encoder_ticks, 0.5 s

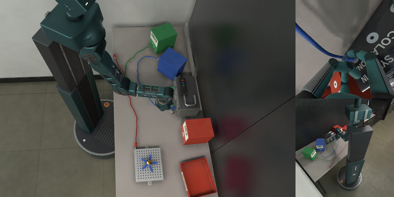R joints -18 15 81 -2 -106 -15, 492 146 906, 42 26 -87, 74 46 49, 25, tips 0 29 106, 14 8 149, -14 8 149. Torso joints 835. Base. Camera 537 -509 2377, -13 40 -91, 89 44 7
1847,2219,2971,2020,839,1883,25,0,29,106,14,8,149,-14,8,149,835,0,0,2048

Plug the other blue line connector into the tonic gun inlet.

1838,2269,2892,2022,866,1892,10,0,29,106,-1,-2,138,2,-1,139,835,0,0,2048
